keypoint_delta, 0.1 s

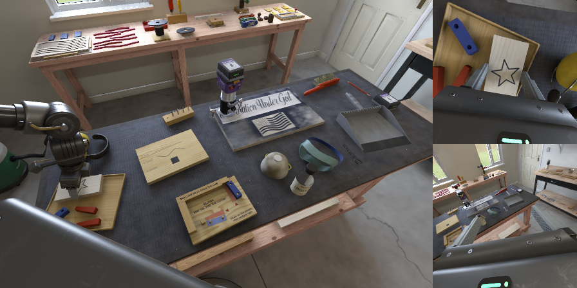R 508 168 -94, 14 29 95, 99 -7 -13, 110. L -481 633 342, -33 94 -8, -23 0 97, 71. Base. Head 20 50. Camera 668, 0 77 64, 100 0 0

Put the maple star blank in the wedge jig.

R500500500 L501484500502500491498500510 B500500500
